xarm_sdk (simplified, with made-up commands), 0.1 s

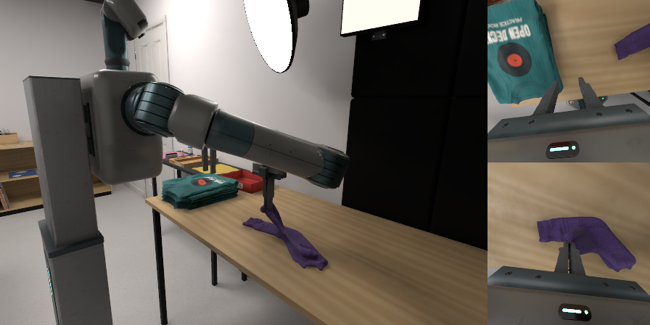R 521 -163 110, 0 0 -100, 14 -99 0, 4. L 465 161 198, 0 0 -100, 0 -100 0, 51. Base. Camera -214 -867 512, 64 74 -22, 76 -65 0
right.set_servo_cartesian([521.1, -162.9, 110.1, -179.9, 0.0, 7.8])
right.set_gripper_position(24)
left.set_servo_cartesian([465.4, 160.9, 198.1, 179.9, 0.1, 0.0])
left.set_gripper_position(335)
base.move(0.0, 0.0, 0.0)

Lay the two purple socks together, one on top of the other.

right.set_servo_cartesian([520.7, -151.4, 96.2, -179.9, 0.0, 7.8])
right.set_gripper_position(25)
left.set_servo_cartesian([465.5, 161.0, 198.0, 180.0, 0.1, 0.0])
